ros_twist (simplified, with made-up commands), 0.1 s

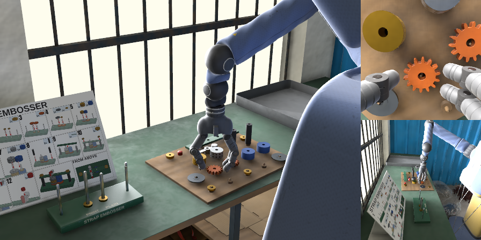R 612 -172 866, -1 0 -100, -66 -76 1, 56, tips 0 -40 176, 15 38 178, -15 38 178. Camera -291 751 1581, 70 -60 -40, -65 -76 0

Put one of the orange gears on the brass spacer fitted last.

twist: {linear: {x: -0.001, y: 0.000, z: -0.036}, angular: {x: 0.00, y: 0.00, z: 0.00}}
gripper: {position: 0.055}
thumb: {thumb_x: 0.000, thumb_y: 0.000, thumb_z: 0.000}
index: {index_x: 0.000, index_y: 0.000, index_z: 0.000}
middle: {middle_x: 0.000, middle_y: 0.000, middle_z: 0.000}
